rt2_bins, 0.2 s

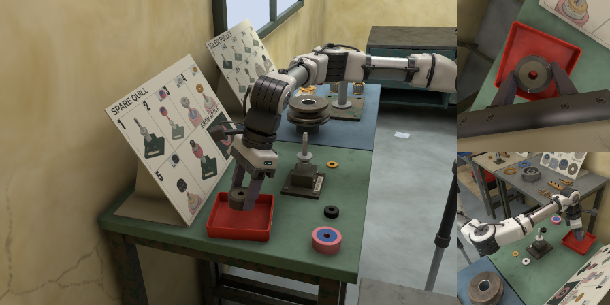R 834 280 63, 28 13 -95, 42 -91 1, 55. Camera 820 976 545, 4 -88 -47, -100 -2 -6

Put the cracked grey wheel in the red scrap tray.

0 128 128 124 128 128 128 151
